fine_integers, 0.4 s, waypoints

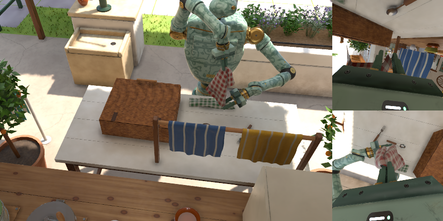R 442 55 420, 14 20 -97, 47 -88 -11, 2. L 478 84 166, 44 -82 -37, 88 47 0, 25. Base. Camera 1771 -70 1474, -67 -10 -73, -14 99 0
44236,5466,42009,-28852,-7083,-2734,216,47752,8407,16598,10408,17269,-7056,2494,0,0,0

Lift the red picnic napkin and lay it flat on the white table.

44234,5472,42013,-28853,-7078,-2734,400,47819,8446,16619,10416,17263,-7037,1494,10,1,0
